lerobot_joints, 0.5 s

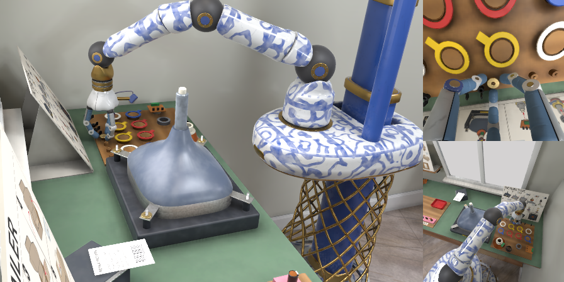R joints 20 63 -12 61 13 57 -83, 605 -260 21, 0 0 -100, 64 77 0, 28, tips 0 -22 147, 19 11 147, -19 11 147. Torso joints 495. Base. Camera 868 1086 711, -38 -81 -46, -92 39 8
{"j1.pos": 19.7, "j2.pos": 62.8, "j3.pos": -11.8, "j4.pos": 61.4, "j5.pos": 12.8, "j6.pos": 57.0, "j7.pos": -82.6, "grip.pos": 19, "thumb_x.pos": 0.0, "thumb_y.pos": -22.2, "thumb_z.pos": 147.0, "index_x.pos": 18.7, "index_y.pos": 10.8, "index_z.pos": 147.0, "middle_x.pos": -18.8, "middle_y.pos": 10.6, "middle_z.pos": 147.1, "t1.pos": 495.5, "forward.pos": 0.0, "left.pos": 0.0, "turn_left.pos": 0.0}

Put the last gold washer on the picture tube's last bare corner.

{"j1.pos": 19.8, "j2.pos": 63.1, "j3.pos": -11.7, "j4.pos": 61.3, "j5.pos": 12.8, "j6.pos": 56.8, "j7.pos": -82.6, "grip.pos": 4, "thumb_x.pos": 0.0, "thumb_y.pos": -15.1, "thumb_z.pos": 145.4, "index_x.pos": 10.6, "index_y.pos": 6.0, "index_z.pos": 144.4, "middle_x.pos": -10.7, "middle_y.pos": 5.8, "middle_z.pos": 144.6, "t1.pos": 495.5, "forward.pos": -0.2, "left.pos": -0.1, "turn_left.pos": 0.0}
